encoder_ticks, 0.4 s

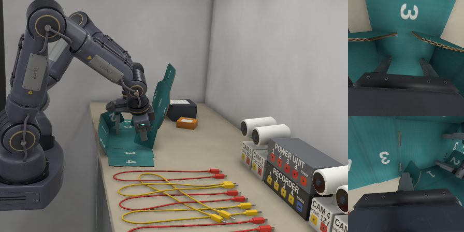R joints -17 16 -11 113 11 38 0, 442 -106 49, 22 42 -88, -2 90 43, 0. L joints -1 31 29 105 -30 58 -48, 416 59 16, -1 -13 -99, 100 -7 0, 80. Torso joints 403. Base. Camera 234 -1406 466, 22 94 -25, 97 -21 7
1849,2227,1928,3331,2170,2486,2045,0,2034,2399,2373,3239,1706,2709,1496,80,403,0,0,2048

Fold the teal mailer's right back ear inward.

1815,2312,1956,3286,2194,2443,2083,1,2037,2406,2368,3246,1701,2695,1498,80,402,0,0,2048
